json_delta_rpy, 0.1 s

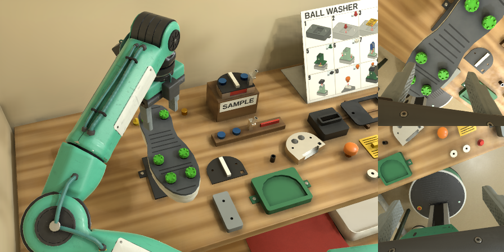R 486 -121 395, 0 0 -100, 0 -100 0, 110. L 502 410 304, 0 0 -100, 66 -75 0, 70. Base. Camera -136 428 934, 68 -9 -72, -13 -99 0

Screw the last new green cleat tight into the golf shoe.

{"left": {"position": {"x": -1.5, "y": -0.9, "z": 0.2}}}
